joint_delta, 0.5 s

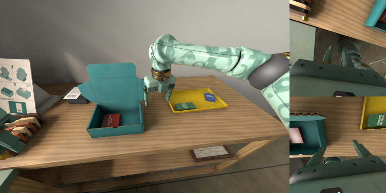R joints 117 32 -90 99 139 -115 98, 525 -125 135, 1 1 -100, 14 -99 -1, 91. L joints 126 74 -86 132 158 -130 108, 378 307 169, -1 -1 -100, 0 -100 1, 29. Torso joints 201. Base. Head -10 39. Camera 214 -14 424, 77 -13 -63, -17 -99 0

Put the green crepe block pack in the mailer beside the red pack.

R425648581494499402097488 L500500500500500499501500 B500500500
